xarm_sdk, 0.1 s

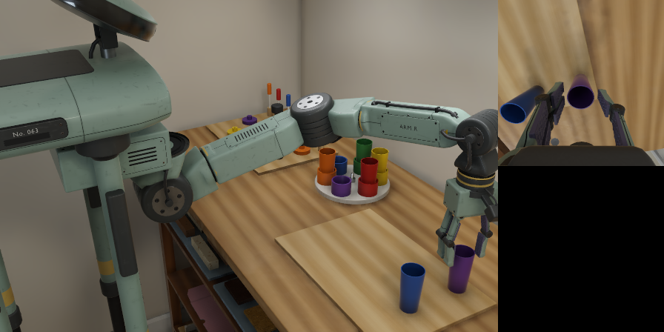R 693 -395 102, 0 0 -100, 97 -26 0, 58. Base. Camera -38 -1025 747, 37 81 -45, 90 -43 -3
arm.set_servo_cartesian([693.5, -395.2, 102.3, 179.9, 0.2, 74.9])
arm.set_gripper_position(413)
base.move(0.0, 0.0, 0.0)

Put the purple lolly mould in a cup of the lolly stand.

arm.set_servo_cartesian([693.5, -395.2, 89.3, 179.9, 0.3, 74.9])
base.move(-0.1, 0.0, 0.0)
